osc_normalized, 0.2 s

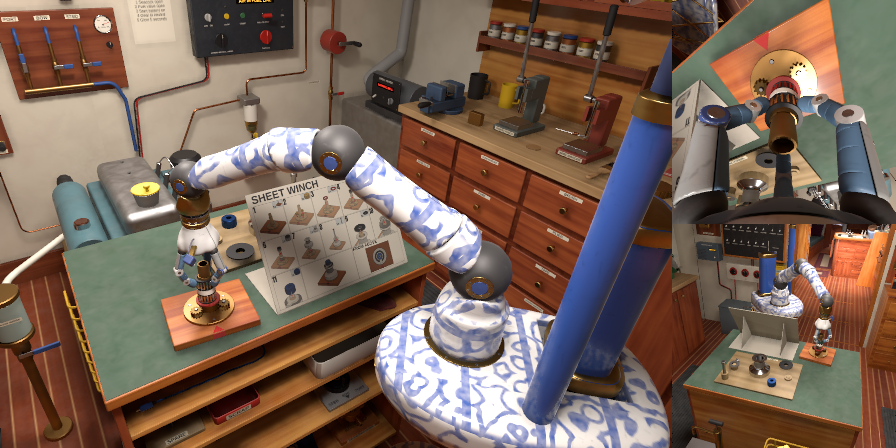R 644 -48 118, 0 0 -100, 96 -26 0, 37, tips 0 -27 146, 23 12 146, -23 12 146. Base. Camera 204 720 793, 15 -84 -53, -98 -20 3

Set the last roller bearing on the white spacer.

[0.000, 0.000, -0.007, 0.000, 0.000, 0.000, 0.45, 0.000, -0.070, 0.023, 0.075, 0.051, 0.032, -0.074, 0.052, 0.031, 0.000, 0.000, 0.000]
